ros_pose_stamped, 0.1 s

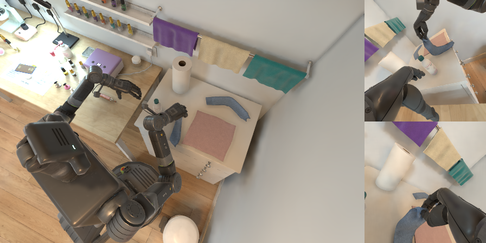R 504 -2 473, 37 -3 -93, 93 -7 37, 0, tips 15 46 121, 20 60 125, 4 58 125, -12 54 122, -28 56 109. L 392 280 431, 11 -14 -98, -63 75 -18, 96, tips 15 12 123, 21 -106 124, 4 -106 125, -13 -107 122, -28 -104 102. Base. Camera 148 -302 1397, 33 25 -91, 69 -73 5
right_pose: {position: {x: 0.5041, y: -0.0021, z: 0.4735}, orientation: {x: 0.719, y: 0.669, z: 0.129, w: 0.139}}
right_gripper: {position: 0.0000}
right_thumb: {thumb_x: 0.0150, thumb_y: 0.0461, thumb_z: 0.1213}
right_index: {index_x: 0.0201, index_y: 0.0600, index_z: 0.1254}
right_middle: {middle_x: 0.0044, middle_y: 0.0579, middle_z: 0.1247}
right_ring: {ring_x: -0.0123, ring_y: 0.0537, ring_z: 0.1217}
right_little: {little_x: -0.0280, little_y: 0.0557, little_z: 0.1091}
left_pose: {position: {x: 0.3916, y: 0.2795, z: 0.4311}, orientation: {x: -0.341, y: 0.936, z: -0.084, w: 0.030}}
left_gripper: {position: 0.0960}
left_thumb: {thumb_x: 0.0151, thumb_y: 0.0120, thumb_z: 0.1231}
left_index: {index_x: 0.0211, index_y: -0.1057, index_z: 0.1242}
left_middle: {middle_x: 0.0040, middle_y: -0.1062, middle_z: 0.1253}
left_ring: {ring_x: -0.0125, ring_y: -0.1069, ring_z: 0.1215}
left_little: {little_x: -0.0281, little_y: -0.1044, little_z: 0.1022}
base: {forward: 0.0000, left: 0.0000, turn_left: 0.000}

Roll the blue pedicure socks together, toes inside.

right_pose: {position: {x: 0.5249, y: -0.0019, z: 0.4564}, orientation: {x: 0.722, y: 0.671, z: 0.115, w: 0.122}}
right_thumb: {thumb_x: 0.0182, thumb_y: 0.0659, thumb_z: 0.1112}
right_index: {index_x: 0.0202, index_y: 0.0436, index_z: 0.1192}
right_middle: {middle_x: 0.0047, middle_y: 0.0516, middle_z: 0.1218}
right_ring: {ring_x: -0.0123, ring_y: 0.0536, ring_z: 0.1217}
right_little: {little_x: -0.0280, little_y: 0.0556, little_z: 0.1091}
base: {forward: 0.0001, left: 0.0000, turn_left: 0.000}
